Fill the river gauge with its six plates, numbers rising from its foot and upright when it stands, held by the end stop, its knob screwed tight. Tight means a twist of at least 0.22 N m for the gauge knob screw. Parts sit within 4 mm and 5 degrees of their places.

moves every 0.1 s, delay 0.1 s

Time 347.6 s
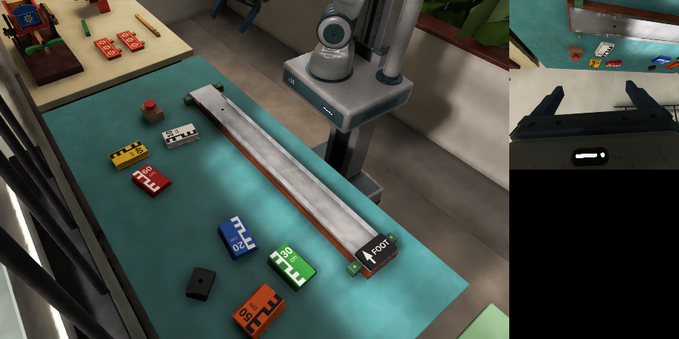C549 R473636515446561442576506435110e571548523

hold
B500500503
B499500510
B499500522
B498500533
R500500499 B498500543
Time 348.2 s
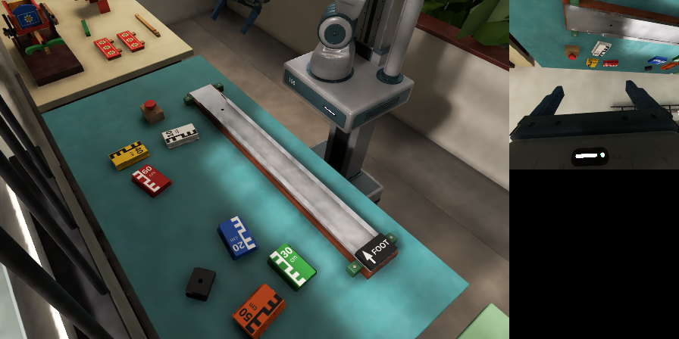C549 R474636510449561439579506439110e572548523

B497500551
B497500559
B496500565
B496500571
B496500576
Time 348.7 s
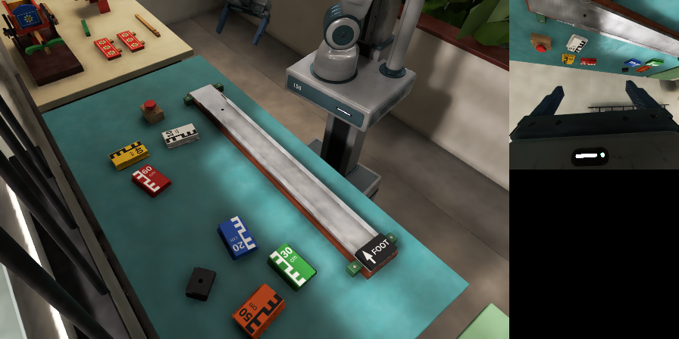C549 R484636489464561429591506458110e575548524

B496500579
R500500499 B495500581
B495500581
B495500581
B496500578
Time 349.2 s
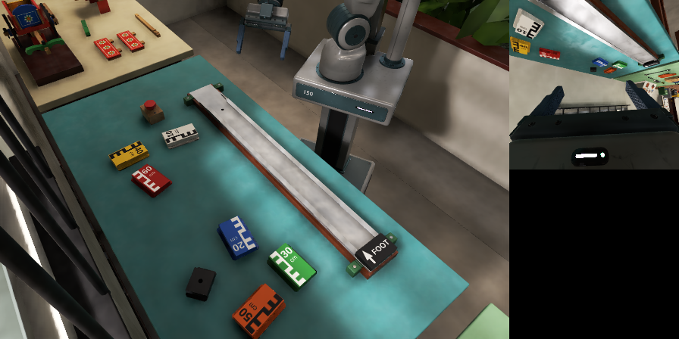C549 R503636466486561422599506487110e580548527

B496500574
B496500568
B496500562
B497500554
B497500545
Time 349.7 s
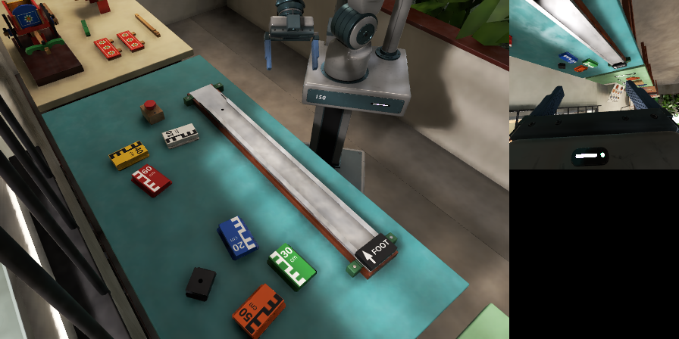C549 R523636452506561421599506512110e583548530

R499500501 B498500535
B499500525
B499500515
B501500505
B510500500
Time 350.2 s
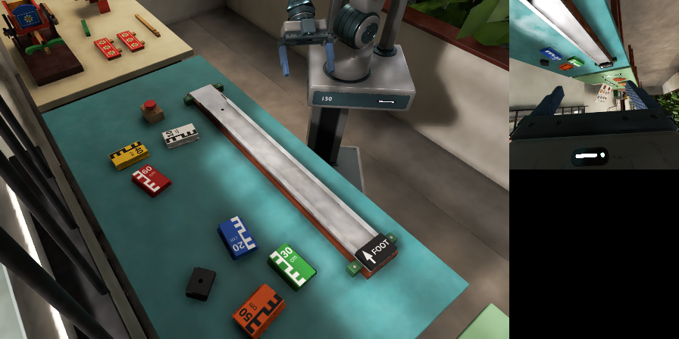C549 R530636449513561422598506520110e584548531

B525500498
R499501497 B539500498
B550500498
B556500498
B558500499
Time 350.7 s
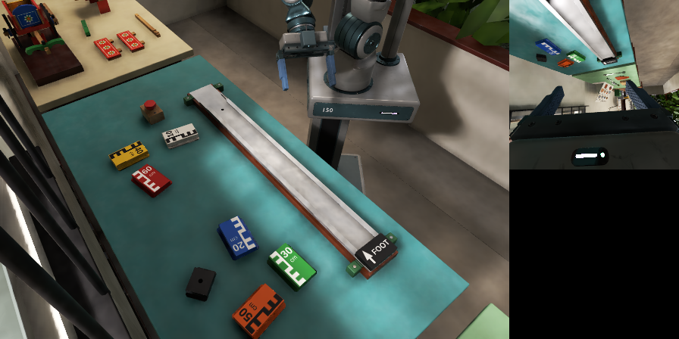C549 R528636428512561422598506520110e582548509

B555500499
B548500499
B536500499
B521500500
hold
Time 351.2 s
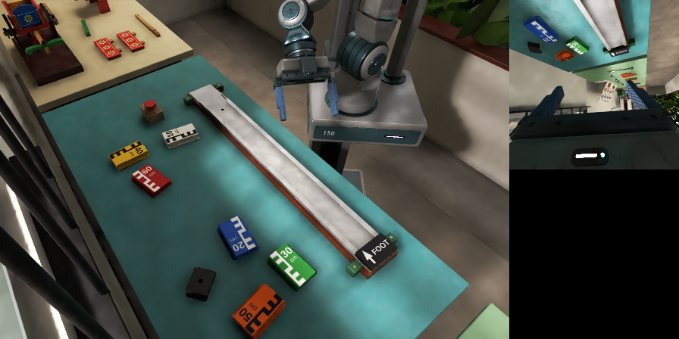C549 R526636404512561422598506520110e580548487

hold
hold
hold
hold
hold
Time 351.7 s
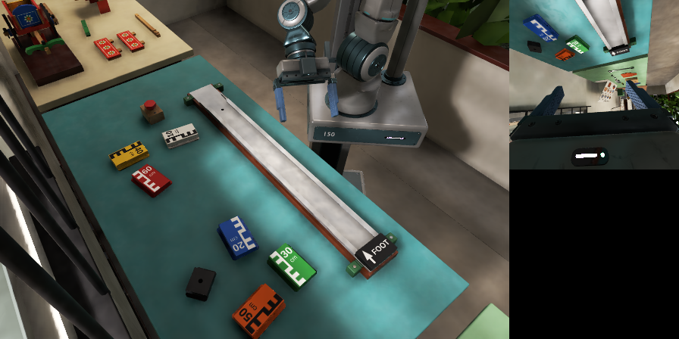C549 R526636405512561422598506520110e580548487

R490503506500500502480 B500500500
R478507511500499505500
R466511517501496513500
R460514521502493521500
R459514522503492527500
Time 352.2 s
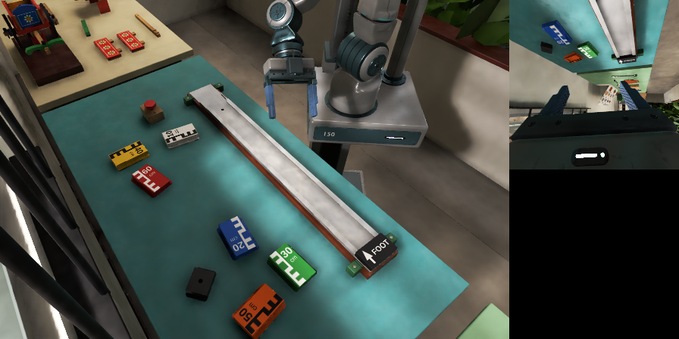C549 R513640412505563423594523526090e573547483

R460514520505491529500
R462513520508490529500
R461513521509489528500
R461513521511489527500
R461514521512488527500
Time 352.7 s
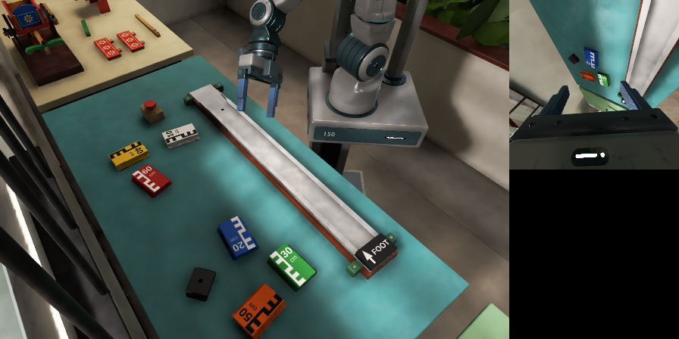C549 R491648424484571431563561548090e565548480

R461513522514487526500
R461514522516486524500
R460514522517485523500
R460514523518485521500
R461514523519484519500
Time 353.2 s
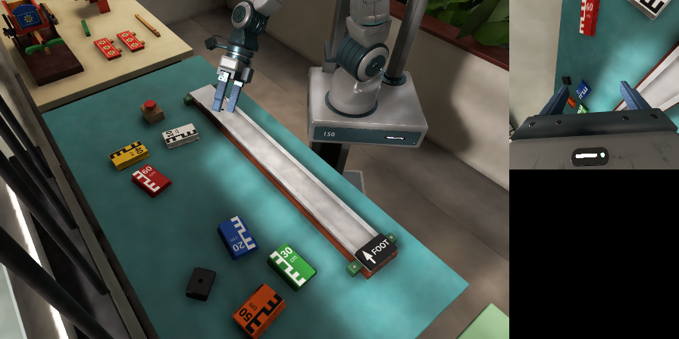C549 R470655436467578447517560578090e553549475

R461515524520483518500
R461518524521483516500
R462521523521482514500
R463524522522481513500
R465528521522481511500
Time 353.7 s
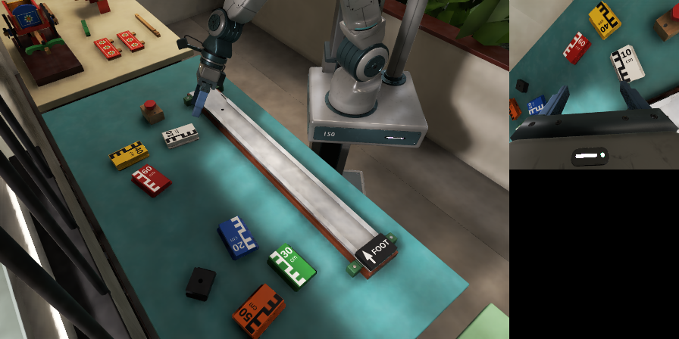C549 R449666449459585466474525593090e537555469

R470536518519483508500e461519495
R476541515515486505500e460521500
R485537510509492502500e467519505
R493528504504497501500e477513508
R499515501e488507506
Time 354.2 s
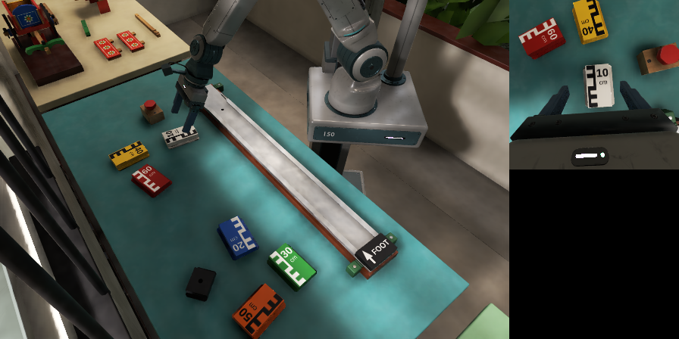C549 R438685455458588478453500589090e518565469

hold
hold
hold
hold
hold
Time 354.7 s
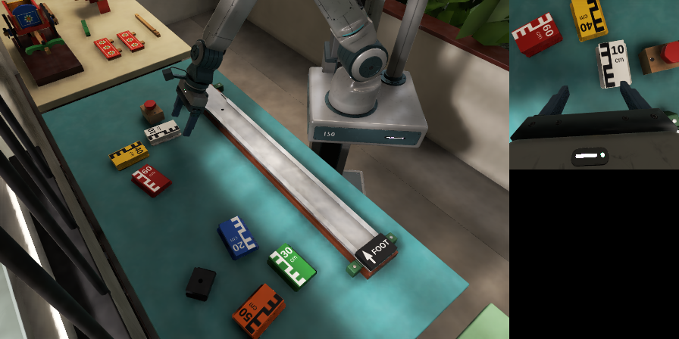C549 R438686455457588478454500589090e517565470

hold
R490502504500499500500
R480504508500498500500
R473505511500497500500
R472506511500497500500
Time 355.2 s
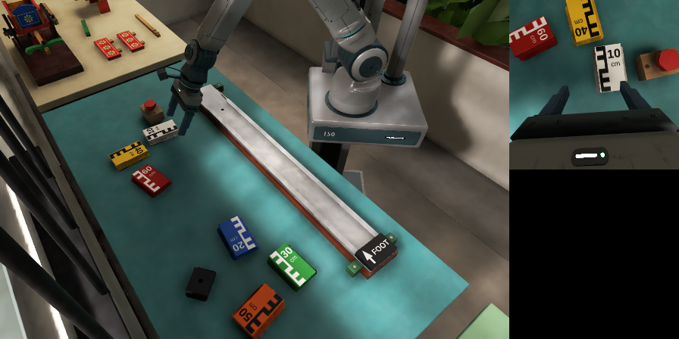C549 R431687458458588477451500587090e513569469

R473510508500497500500
R476515504
R483516500500499501500
R490514497
R496508498
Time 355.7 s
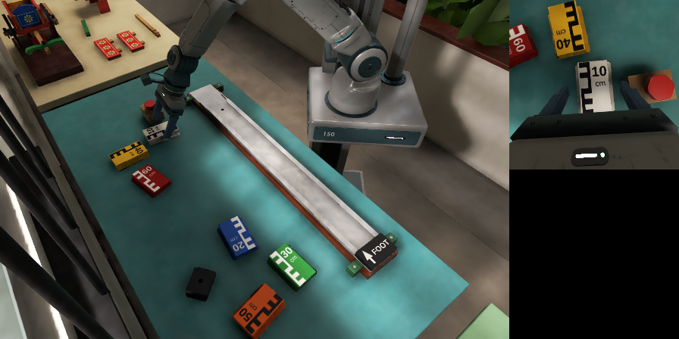C549 R420694460459588475448500586090e503577470

hold
hold
R500499500
R500500500500500500460
R500500500500500500460
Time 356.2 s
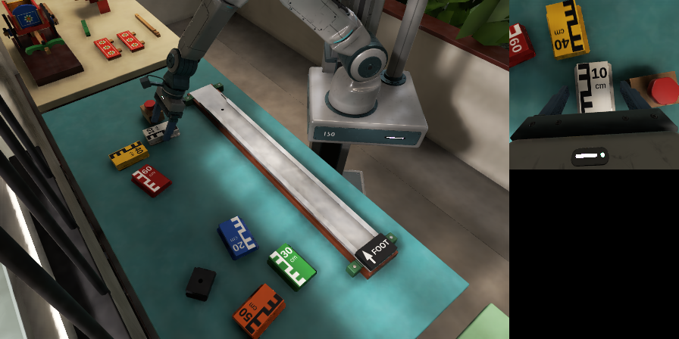C549 R419695460459588475448500586078e502578470

R500499500500500500460
R500499500500500500460
R500497500500500500490
R500487500500501500490
R500475502500504500490
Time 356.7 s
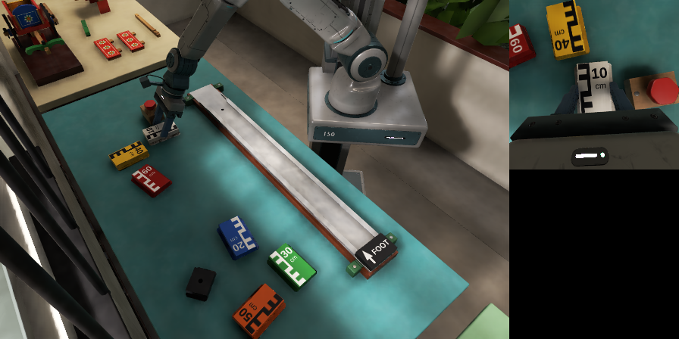C549 R419693460459588476449500586055e504577469

R504464507500513500500
R507460516500523500500
R513467526500530500500
R518479534500533499500
R521490539500533499500
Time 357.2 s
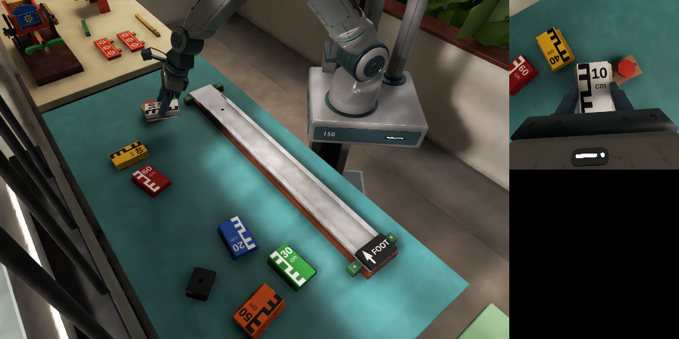C549 R425676470452588494489501599055e518567459

R523497542501533500500
R525500543501534500500
R525501543501534499500e504513462
R525502542501533499500e499519460
R525503542501533500500e495524463
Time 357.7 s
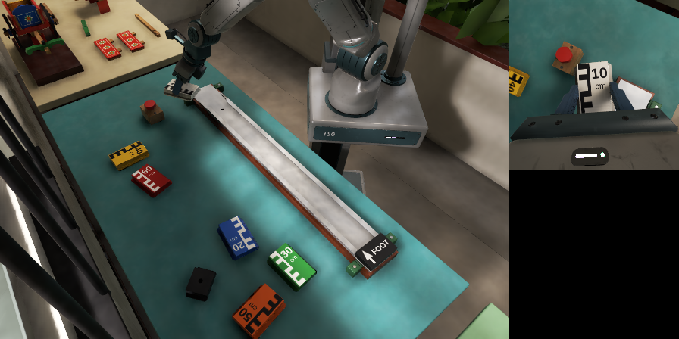C549 R438675493458588523549500587055e522570443

R526508541501532500500
R524514538501529500500
R517520527501519499500
R510522514500508499500
R505515505500502500500
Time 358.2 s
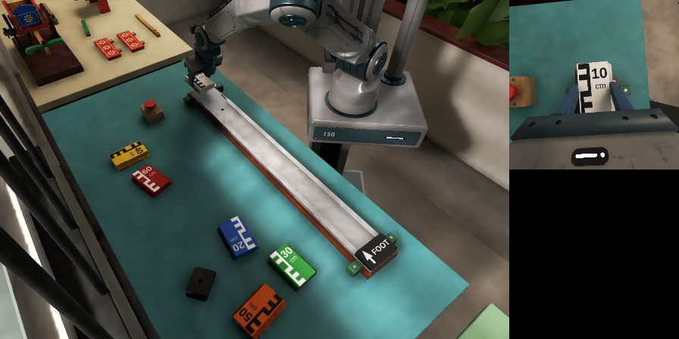C549 R448683509472588538580500560055e515582434

hold
hold
hold
R500505499
R501511497
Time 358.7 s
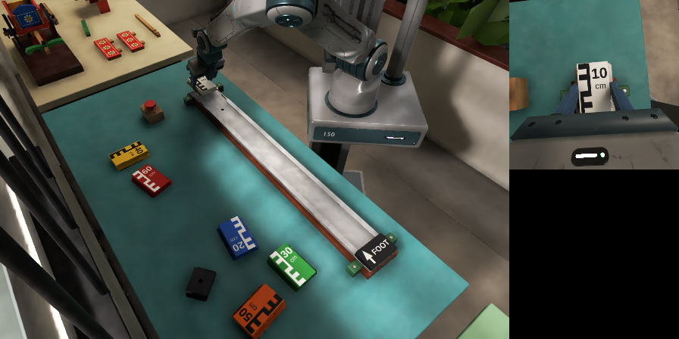C549 R448685509471588538580500560055e514582435

R504511494501500500500
R507508492
R509504487
R512502483
R516501479
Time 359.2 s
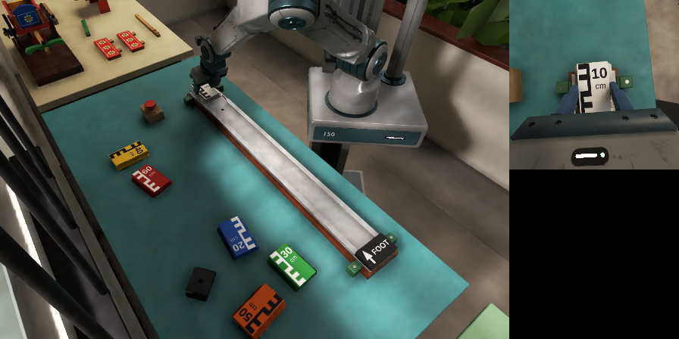C549 R452689504471587539580500560055e517582432

R519501476
R521500473
R522500472
R521500473
R518500477
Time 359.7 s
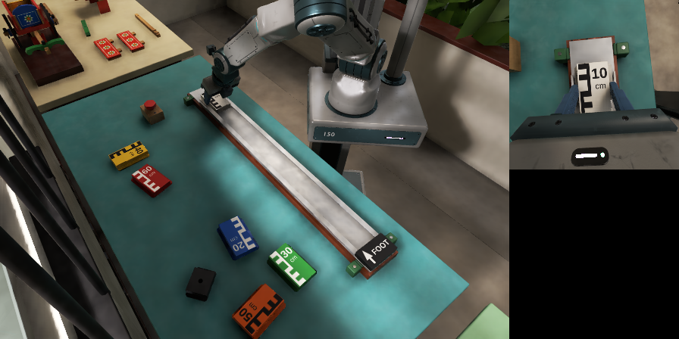C549 R463689489471587539580500560055e530581421

R514499483e519505482
R509500489
R505500495
hold
hold
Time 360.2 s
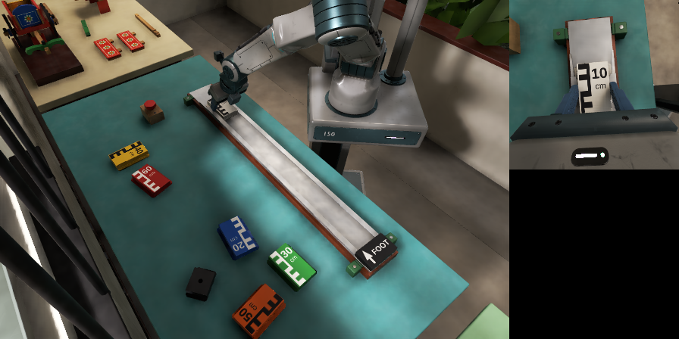C549 R467689484471587539580500560055e536582416

R500500501500500500535
hold
hold
hold
R500498498
R500489493
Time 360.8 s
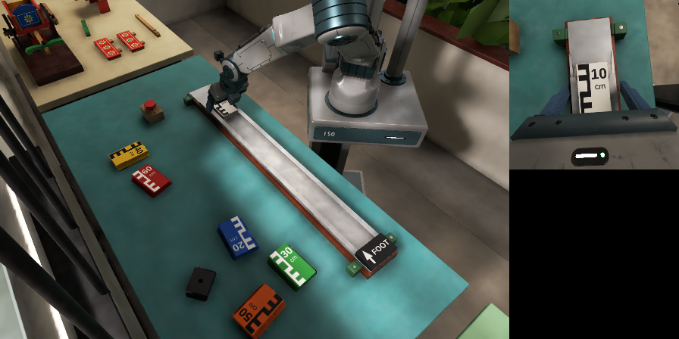C549 R467689484471587539580500560090e536582416

R500481484500497500500
R500480468500487500500
R499483456500477499500
R499489454500471499500
R500494457500467500500
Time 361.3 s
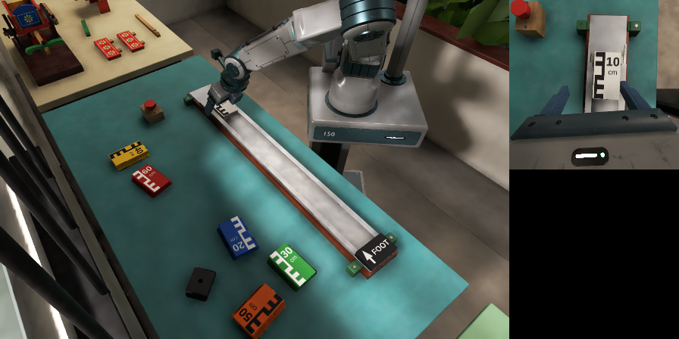C549 R467680468463588531564499577090e551574418

R500497460499466500500
R500498460499466500500
R501499459500466500500
R502499459499467500500
R503499463499470500500
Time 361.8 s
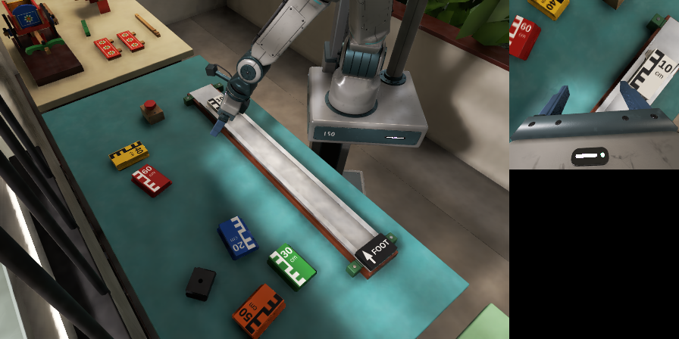C549 R467679446452588504505499600090e548557446

R503498467499473500500
R503499468499475500500
R503499469499475500500
R504499469499474499500
R506500466499472499500
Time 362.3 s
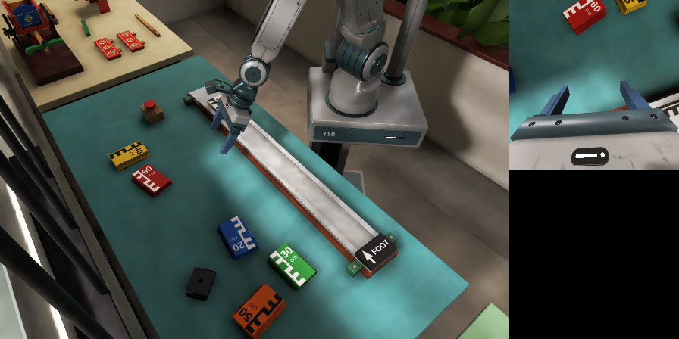C549 R469679428456587480456499590090e539555463

R507500462499469499500
R507500460499467499500
R508501460499466499500
R509501460499466499500
R509501461499466499500e472517506
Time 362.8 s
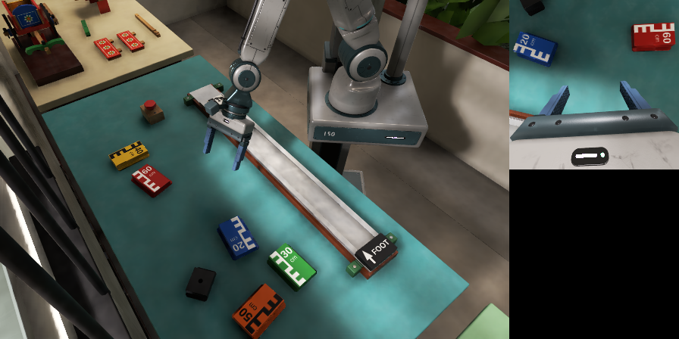C549 R473678407476588458413499550090e525560473

R510501462499466499500
R510501462499466499500
R510502464499467500500
R511503464499467500500
R511505460499468500500
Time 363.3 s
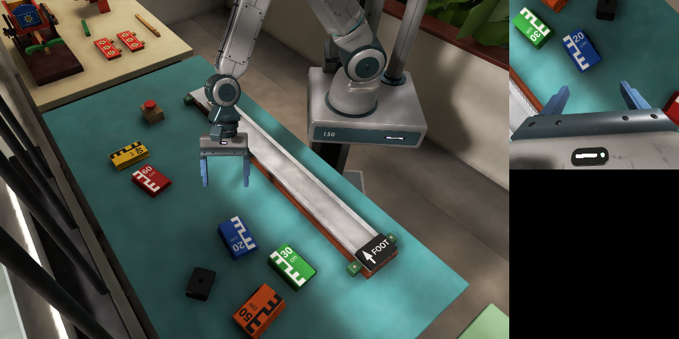C549 R478679387506587452401500488090e510571470

R511508455500471499500
R510513461500480500500
R508517472500491500500
R504512486499497500500
R501505495
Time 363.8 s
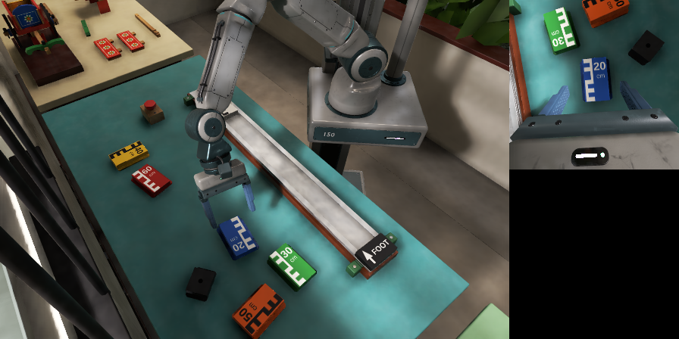C549 R483685368524587457412500452090e501584458

hold
hold
R501510496500501500500
R503520492
R504523491
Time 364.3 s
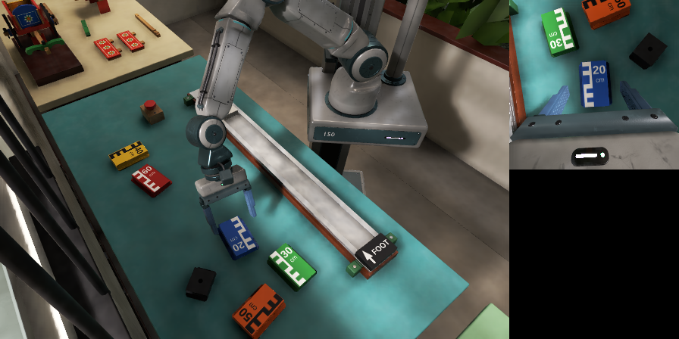C549 R483689367523587457412500452090e499586456

R503518493
R502510497
hold
hold
hold
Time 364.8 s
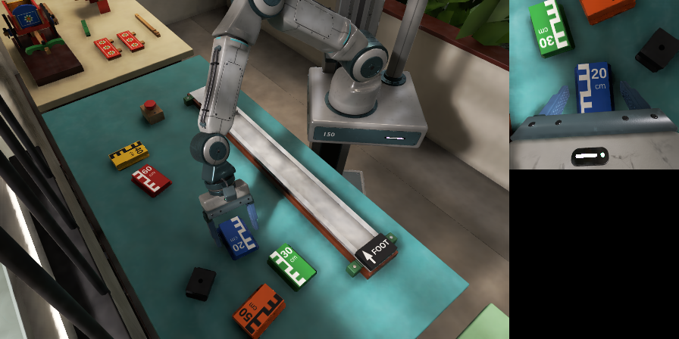C549 R484695364523587457412500452090e498589453

R500500500500500500460
R500500500500500500460
R500500500500500500460
R500500500500500500460
R500498500500500500490
R499488503500501500490
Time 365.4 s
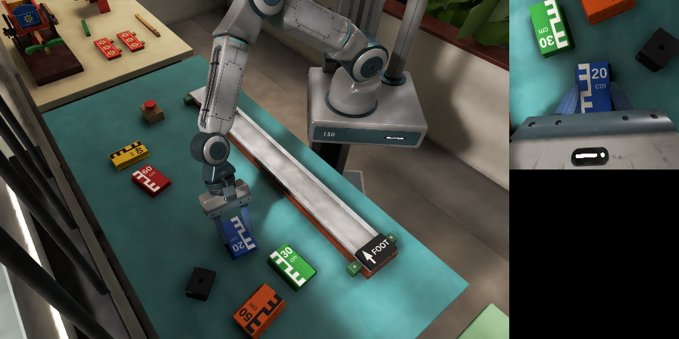C549 R484695364523587457412500452055e498589453

R498476508500502500490
R494469523500508500500
R490469538501515500500
R487476546501523500500
R486486547500529500500
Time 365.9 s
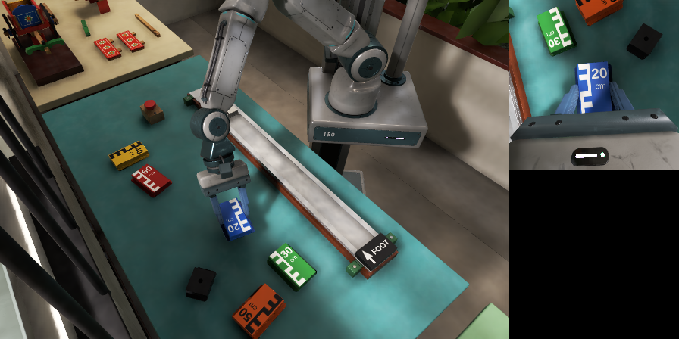C549 R481682376515587454405500468055e507574466

R485493546500532500500
R485496546500533500500
R486498546501533500500
R485500547501532500500
R485500547500532500500
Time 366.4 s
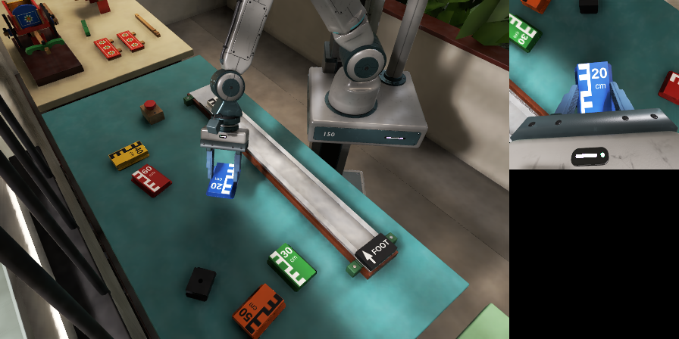C549 R473679401486587453404500528055e521562476

R486500548500532500500
R486500548501532500500
R486500548501532500500
R487500548500532500500
R487500549500533500500
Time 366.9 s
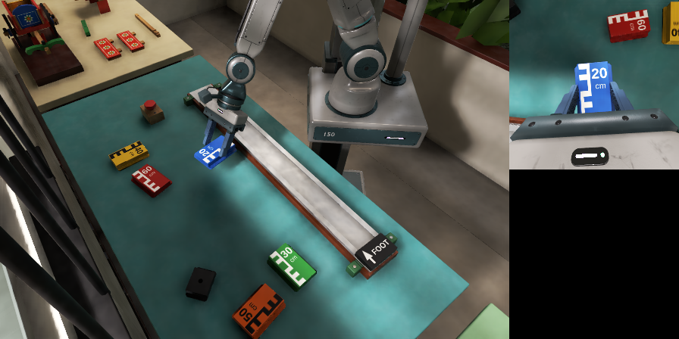C549 R465679428462587469437500578055e532556475

R488500550501533500500
R488500549501532499500
R489500548501531500500
R489501548501531500500
R489501548501532500500
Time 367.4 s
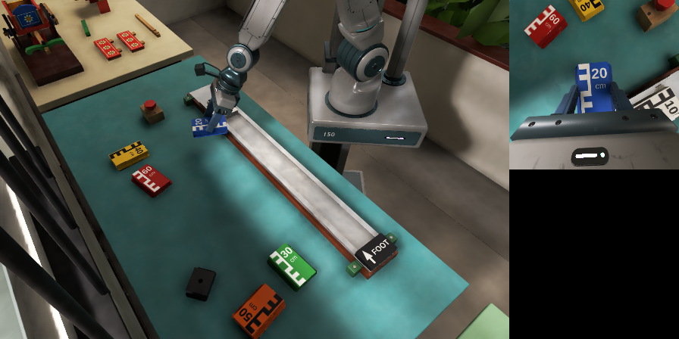C549 R459679455452587496493501600055e538556461

R489501549501532500500
R489500549501532500500
R490500550501533500500e487529444
R490500550501533500500
R489501550501531500500
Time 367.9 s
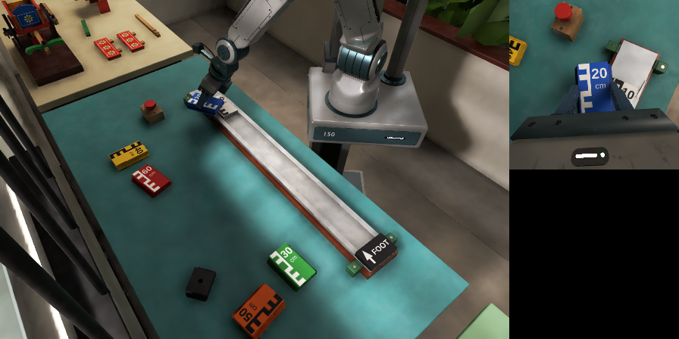C549 R454679482459588524552501586055e533568436

R489504554501527500500
R489507555501521500500
R492511543501512500500
R495513527500505500500
R498508513
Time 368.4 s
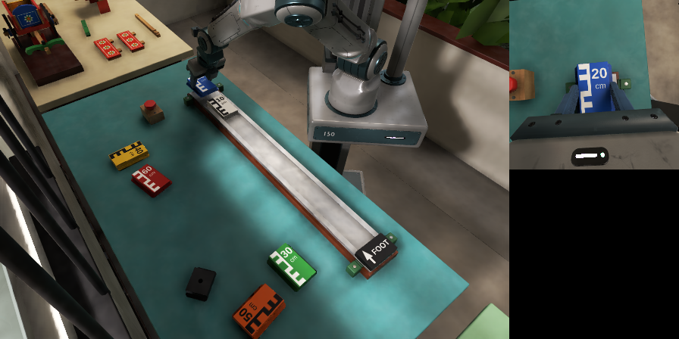C549 R449683508471587539580500560055e515581434

R499503504
hold
hold
R502504498501500500500
R504509496
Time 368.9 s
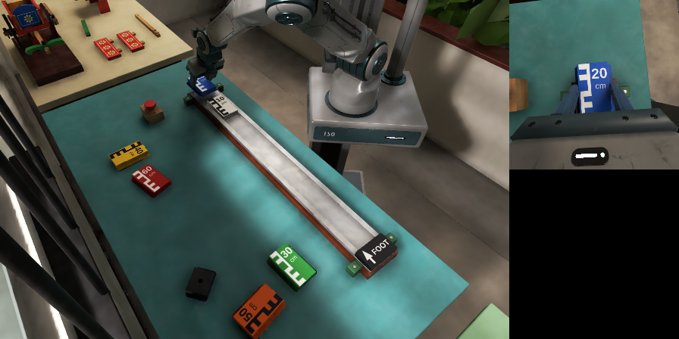C549 R448685510471587539580500559055e514581435

R505509493
R506507492
R509504488
R512502484
R516501479
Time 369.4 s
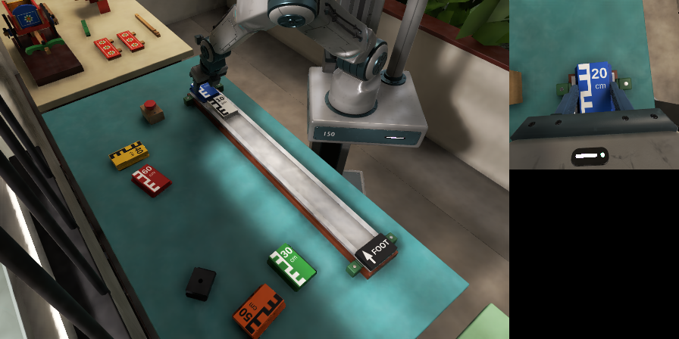C549 R452688505471587540580500559055e517581432

R519501475500500500500e521500479
R521500473e525501476
R522500472
R521499474
R519499477
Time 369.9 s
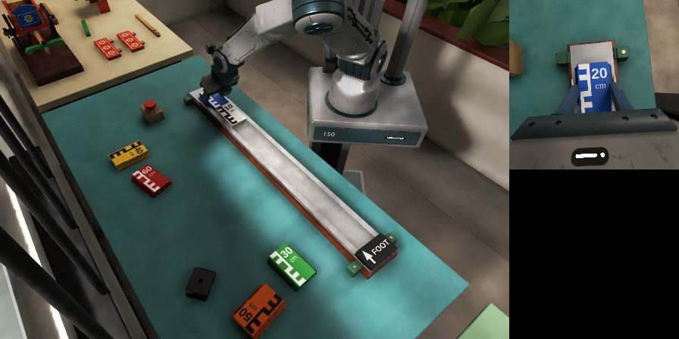C549 R462689490470587540580500560055e531581421

R514500483
R509499490
R505499496
hold
hold
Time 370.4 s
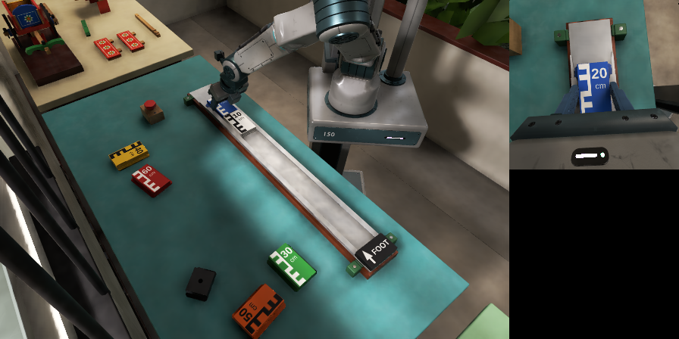C549 R467688484470587539580501560055e536581417

R501499500500500500500
hold
hold
hold
R500500501500500500535
hold
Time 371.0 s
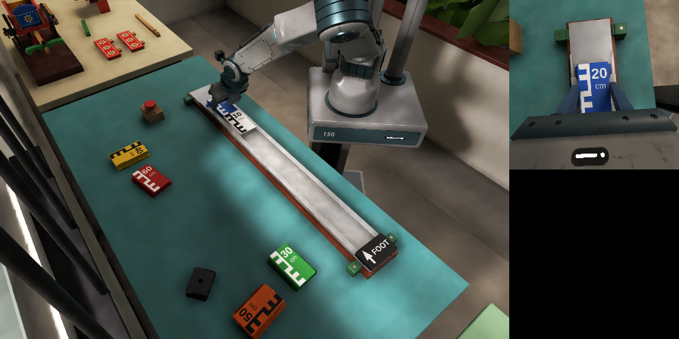C549 R467688484470587539580501560055e536581417

hold
hold
R500499499
R500492494
R501483487
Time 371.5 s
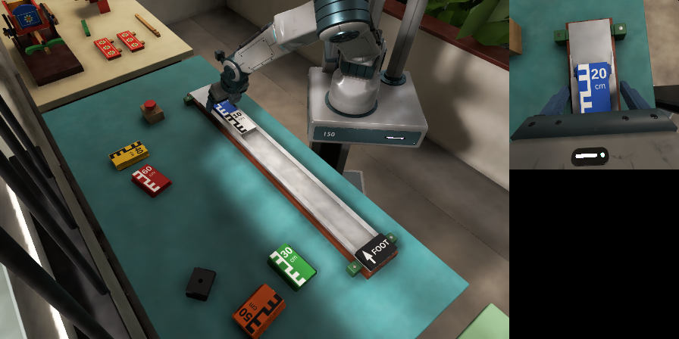C549 R467688483470587539580501560090e538581416

R502480471499499502500
R502483457496498505500
R502489448492496507500
R503493445488495509500
R504496446485495509500e524469526
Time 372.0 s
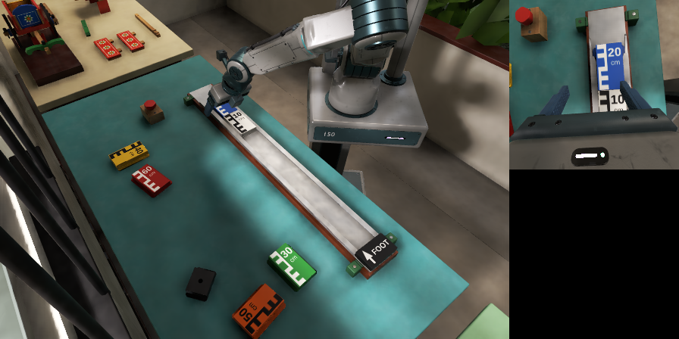C549 R468680463461587530577513563090e557577413

R505499446483494507500e511464538
R506500447482494504500e499462548
R508500448481494502500e487464557
R511499447481494500500e482471555
R512498448482494497500e485483538
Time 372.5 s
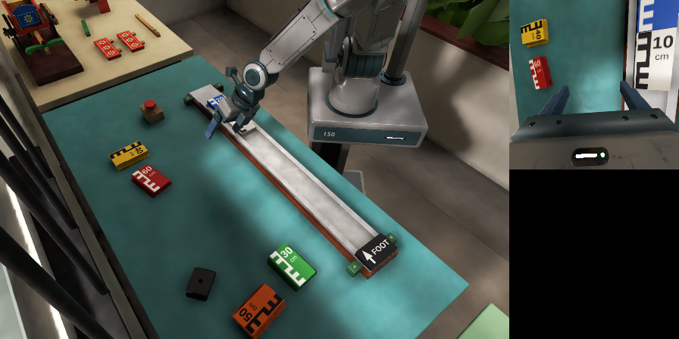C549 R472679434452587497568540561090e556559437

R514498448482494494500e491493517
R516499447483494492500
R517499449485494489500
R519500450486494487500
R520500452488494485500
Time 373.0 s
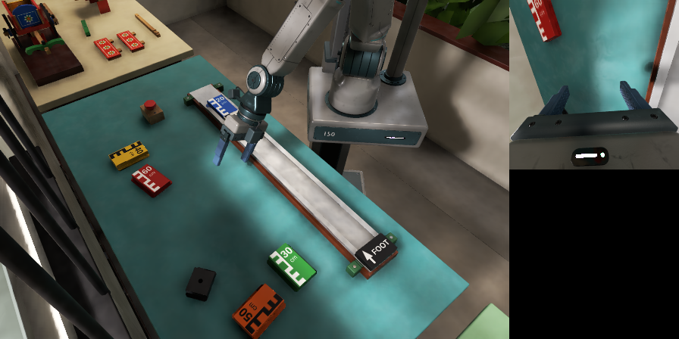C549 R480679406466588466569548555090e553558440

R522500452490494484500
R523500453493494482500
R525501454495494481500e497514477
R526501456498494481500
R527501456501494482500
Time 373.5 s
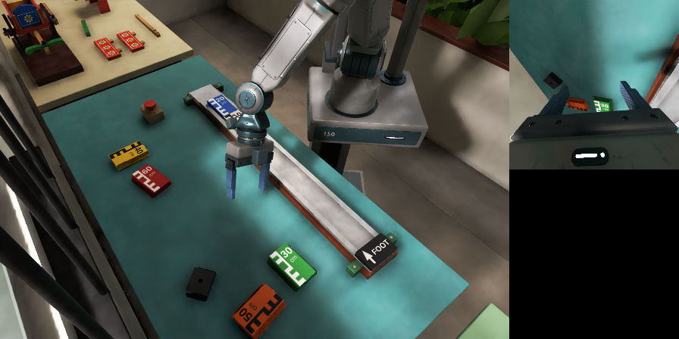C549 R493679380499588452576532556090e551565430

R528501457504494482500
R529503457506494483500
R530506457506495487500
R530509458505497491500
R524513467503498494500
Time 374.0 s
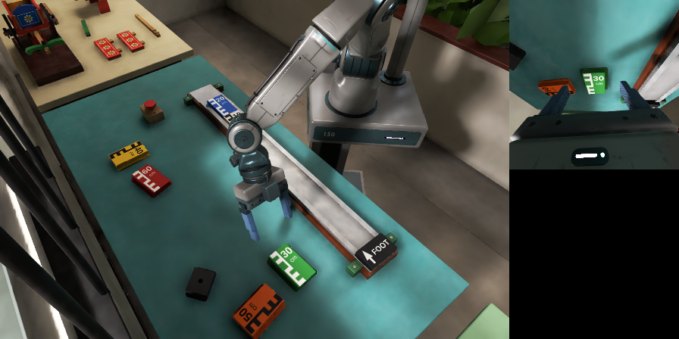C549 R509681356529588461576504565090e551576416

R515516478
R506512490500500499500
R502504497
hold
hold
